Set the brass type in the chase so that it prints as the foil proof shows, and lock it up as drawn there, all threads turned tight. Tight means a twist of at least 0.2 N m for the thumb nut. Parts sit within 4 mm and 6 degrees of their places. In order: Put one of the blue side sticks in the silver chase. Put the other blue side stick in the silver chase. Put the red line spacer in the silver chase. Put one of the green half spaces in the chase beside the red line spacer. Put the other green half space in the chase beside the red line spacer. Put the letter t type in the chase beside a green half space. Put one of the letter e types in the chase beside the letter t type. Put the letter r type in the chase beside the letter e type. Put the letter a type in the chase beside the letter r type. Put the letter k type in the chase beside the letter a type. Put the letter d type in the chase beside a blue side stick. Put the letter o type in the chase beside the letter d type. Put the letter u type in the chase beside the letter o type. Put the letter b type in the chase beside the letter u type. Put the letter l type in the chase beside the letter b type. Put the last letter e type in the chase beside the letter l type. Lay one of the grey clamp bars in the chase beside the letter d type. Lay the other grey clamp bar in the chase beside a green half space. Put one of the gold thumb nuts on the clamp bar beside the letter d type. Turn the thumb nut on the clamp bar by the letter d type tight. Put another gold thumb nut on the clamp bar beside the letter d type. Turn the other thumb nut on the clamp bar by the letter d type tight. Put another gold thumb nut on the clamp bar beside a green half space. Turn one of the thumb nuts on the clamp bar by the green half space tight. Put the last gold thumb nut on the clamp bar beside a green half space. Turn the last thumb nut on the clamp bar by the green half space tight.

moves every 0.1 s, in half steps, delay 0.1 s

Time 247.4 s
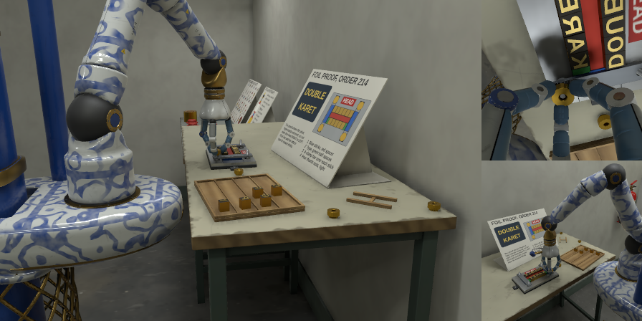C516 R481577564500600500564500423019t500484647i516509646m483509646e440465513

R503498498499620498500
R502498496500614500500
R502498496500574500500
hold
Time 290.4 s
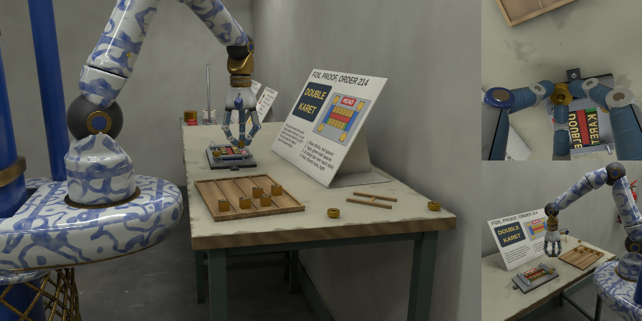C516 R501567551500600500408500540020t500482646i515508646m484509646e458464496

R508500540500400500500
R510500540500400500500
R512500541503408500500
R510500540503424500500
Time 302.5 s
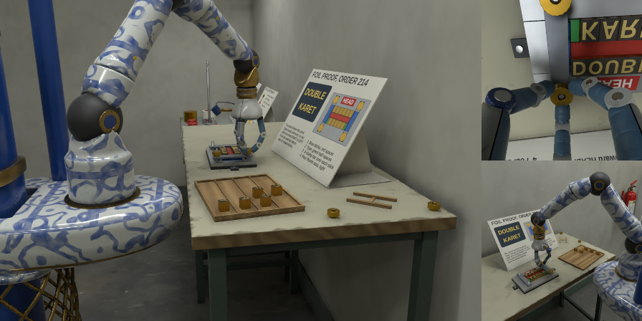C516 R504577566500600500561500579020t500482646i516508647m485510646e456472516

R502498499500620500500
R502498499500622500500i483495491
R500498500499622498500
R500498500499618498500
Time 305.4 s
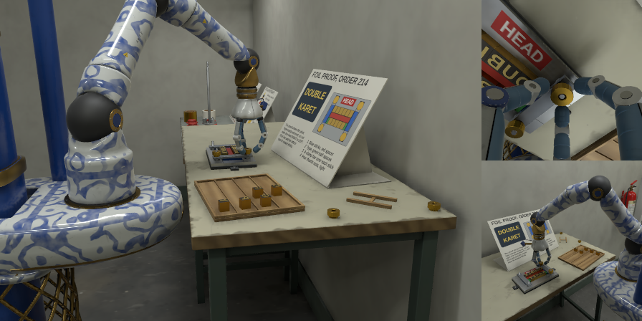C516 R504577566500600500550500414032t500476646i521512646m479512646e447474525

R500498500500386500500
R502498499501386502500
R502500499501386502500
R500500500501388502500
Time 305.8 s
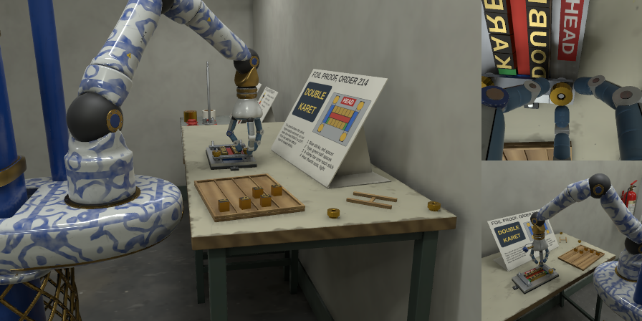C516 R505577566500600500599500489032t500476646i521512646m479512646e452473520

R500498500501386502500
R500498500500386500500
R500500500500388500500
R500500500501388502500
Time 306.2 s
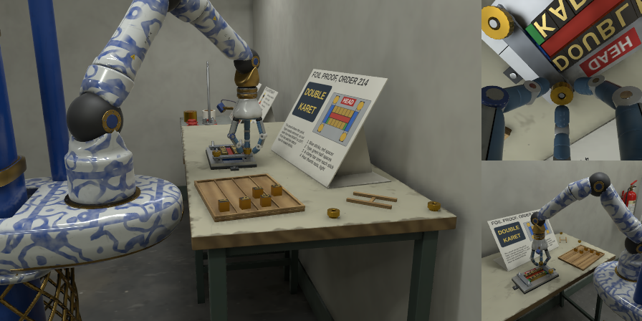C516 R504577566500600500575500566032t500476646i521512646m479512646e456472516

R500500500501386502500
R500500500500388500500
R500500500500386500500e515500486
R499500498501386502500
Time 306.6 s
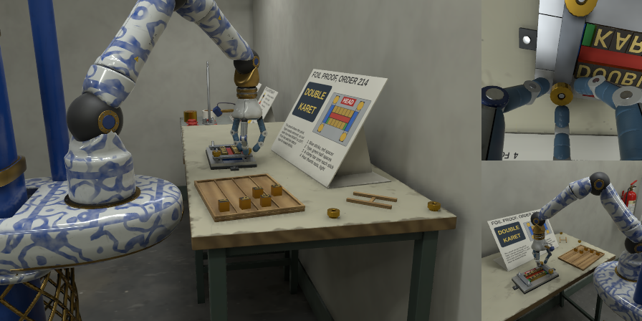C516 R505577566500600500501500600032t500476646i521512646m479512646e460472513

R499500498501388502500
R500498500500388500500
R500498500500388500500
R500500500500388500500
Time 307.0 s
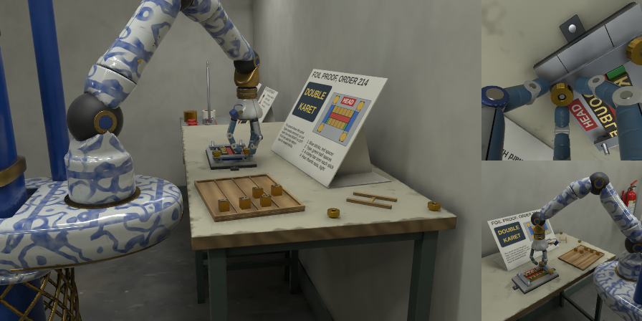C516 R504577566500600500427500568032t500476646i521512646m479512646e464473509

R500500500500388500500
R500500500500388500500
R500500500501386502500
R500500500501396502500
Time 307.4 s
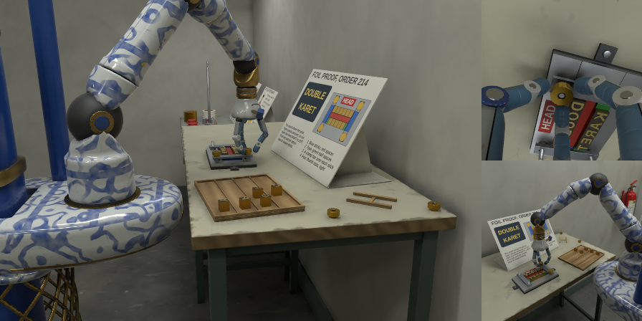C516 R504577566500600500400500492032t500476646i521512646m479512646e469474505

R500500500500432500500
hold
hold
hold
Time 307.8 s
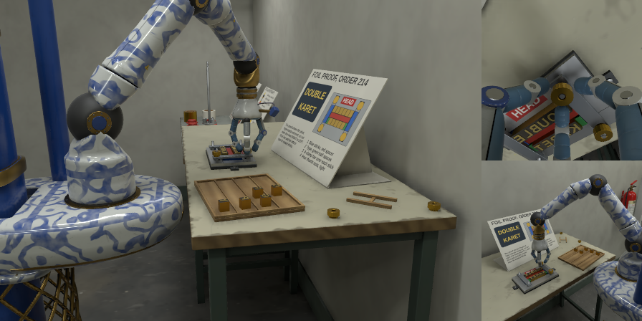C516 R504577566500600500411500454032t500476646i521512646m479512646e471475504

R502498499500504500500t500502500i498499500m502498500
R500498500500510500500t500505500i496498500m504497500
R500500500500518500500e490496507
R499500498500526500500t500505500i496498500m504498500
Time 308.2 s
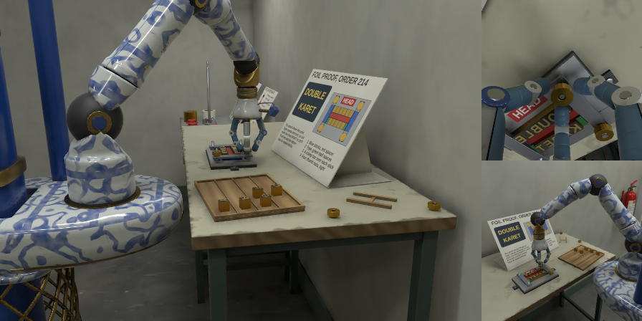C516 R505577566500600500409500458027t500479646i519511646m481511647e470474504

R500500500500542500500t500505500i496498500m504498500
R500500500500562500500t500499500i496498500m504498500
R500500500500588500500t500502499i497499499m503498499
R499500498500608500500t500506497i492496496m507494496
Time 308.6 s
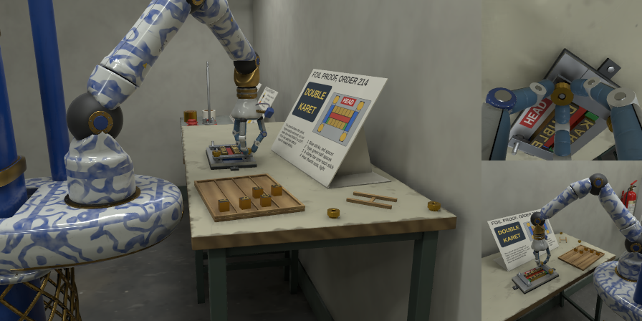C516 R505577566500600500401500486022t500482647i517510647m484510647e469474506

R502500499499618498500t500512495i488493493m511491493
R502500499499620498500i488493493m512490492
R500498500500620500500t500511495
R500498500500620500500
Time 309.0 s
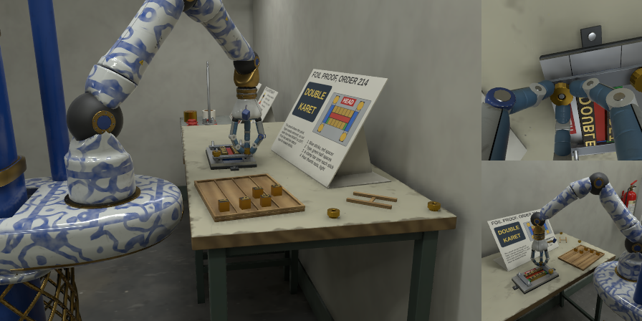C516 R504578566500600500430500571019t500482646i515509646m486510646e463472510

R500498500500620500500m511490493
R500498500500620500500
R499498498500620500500
R499498498499622498500e473500523
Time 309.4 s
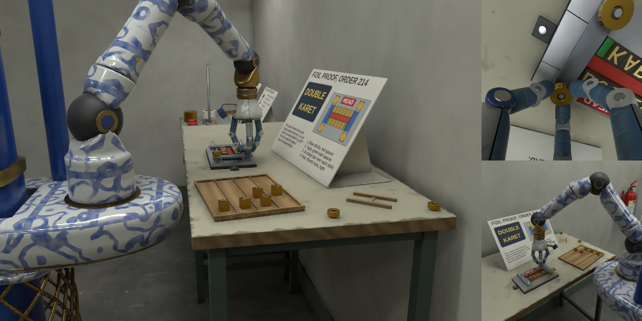C516 R505578566500600501510499599019t500482646i515509646m486510646e459472514

R500498500498620501500m510489493
R500498500500618500500
R499498498500620500500
R499498498499620498500
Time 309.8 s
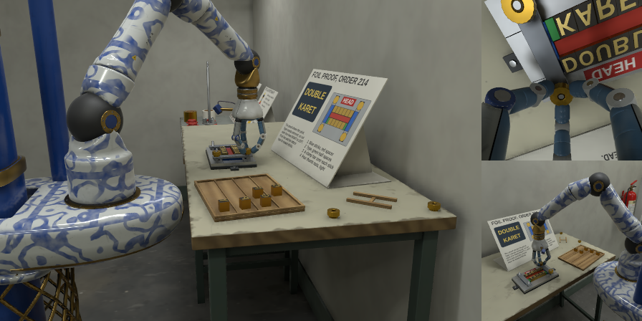C516 R505578566500600500584500555019t500482646i515509646m485509646e454472518

R500498500499620498500
R500498500500622500500
R500498500500620500500
R500498500499618498500e474506525
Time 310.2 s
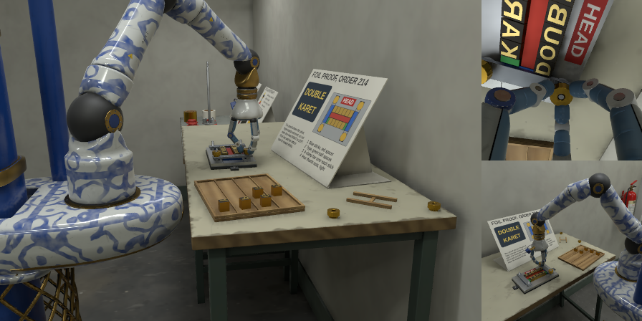C516 R505578566500600500596501471019t500482646i515509646m485509646e450473522

R500498500499620498500i490492494m511489493
R500498500500620500500
R500498500500622500500
R500498500499620498500
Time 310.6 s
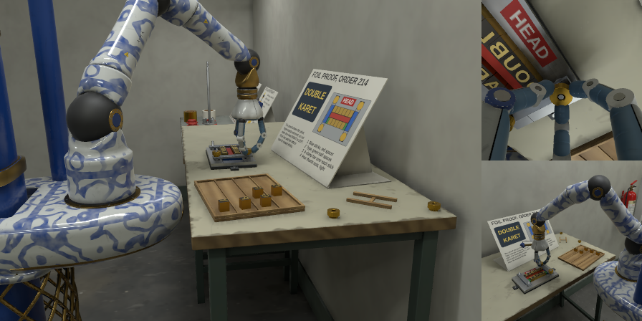C516 R505578566499600500539501408019t500482646i515509646m485509646e445475527

R500498500499620498500
R500498500499612498500e472516526
R500498500500572500500
R501498502500528500500
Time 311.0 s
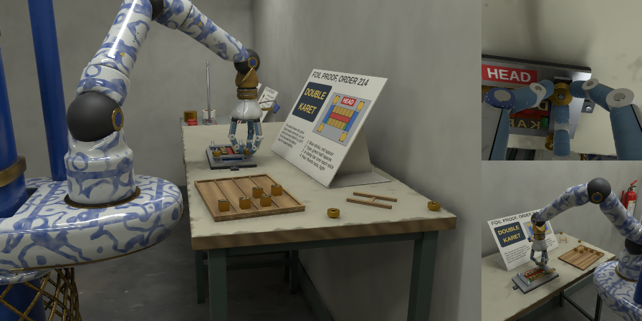C516 R504578566500600500459500409019t500482646i515509646m485509646e440478532

hold
Ri491492495
R500500500500500500500
hold
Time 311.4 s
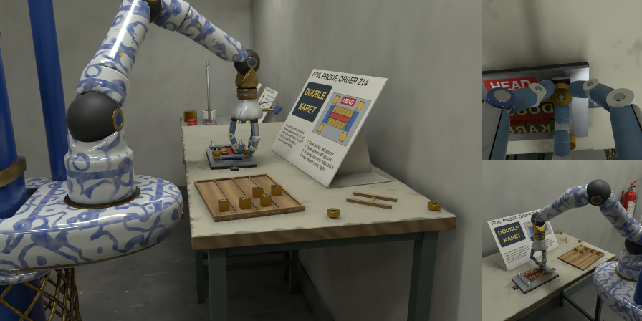C516 R504578566500600500453500412019t500482646i515509646m485509646e440478532

hold
hold
R500500500500500500500
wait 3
Ri492492495m510490494
R500498500500496500500t500505498i496496498m505495497
R501498502500492500500t500499500i500501500m500500501
R501498502500490500500i501500500m499501500
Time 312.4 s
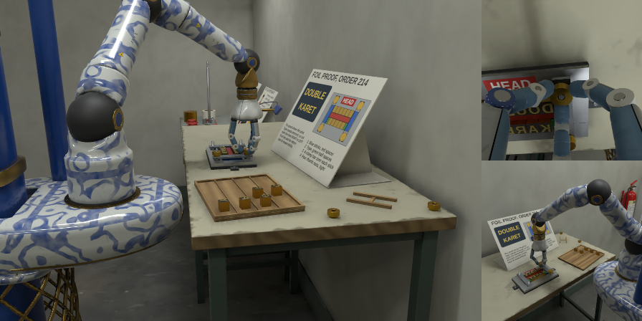C516 R504578566500600501454500411020t500482646i515509646m485509646e440478532

R500498500500484500500t500498500i502500500m499501500
R500498500500468500500t500498500i502500500m498500499
R500500500500450500500t500497500i503501500m497501500
R500500500500424500500t500497500m497501500
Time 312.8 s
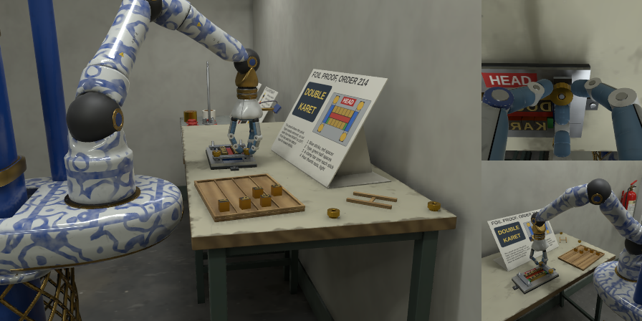C516 R504578566500600500472500404025t500479647i518511646m483510646e442477530

R500500500500400500500t500497500
R502498499500388500500i502500500
R500498500500388500500m499501500
R500498500501386502500i501500500
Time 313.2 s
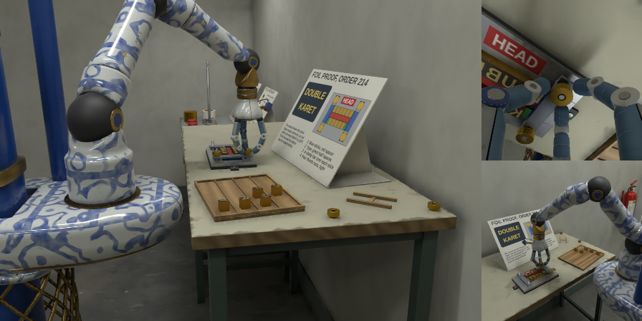C516 R505578566500600500542500409031t500476647i520512646m480511647e446475526

R499500498501386502500
R500500500501388502500
R500500500500388500500
R502500499500388500500
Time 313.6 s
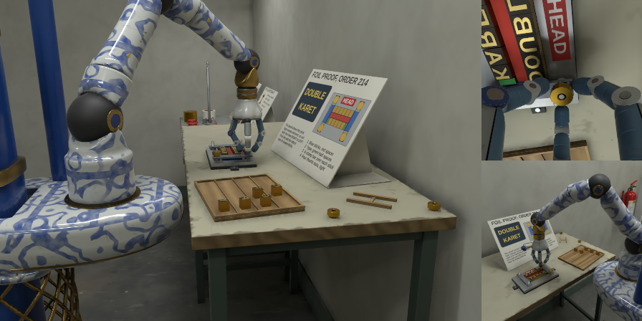C516 R504578566500600500595500470032t500476647i520512646m479512647e451473521

R499500498501388502500e516496485
R500498500501388502500
R500498500501388502500
R500500500500388500500
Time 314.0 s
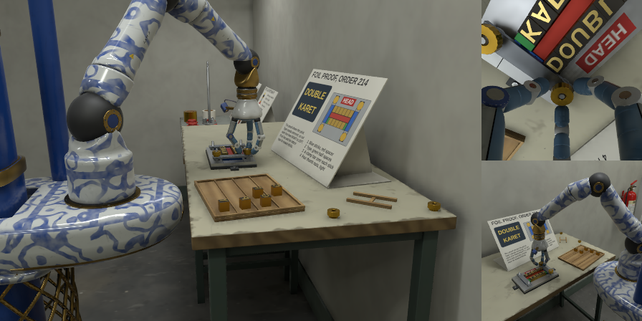C516 R504578566500600500587500550032t500476647i520512646m479512647e455472518

R500500500500388500500
R500500500501390502500
R502498499501390502500
R500500500500386500500
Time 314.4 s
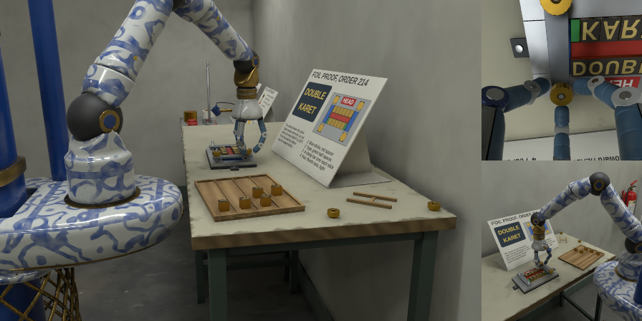C516 R505578566500600500522500597032t500476647i520512646m479512647e459472514

R500500500500388500500
R499500498500388500500
R499498498501388502500
R500500500501388502500
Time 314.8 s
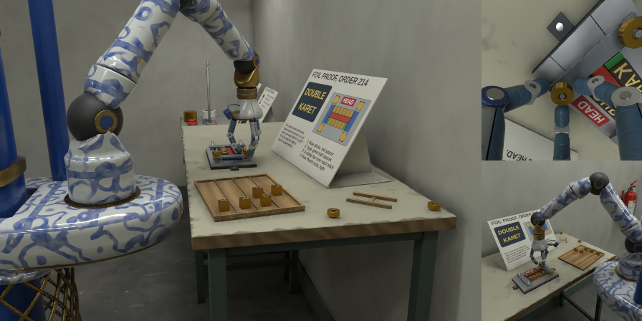C516 R504578566500600500443500582032t500476647i520512646m479512647e464472510

R501500502500388500500e516504488
R500500500500388500500
R497500500500386500500
R502500499500386500500
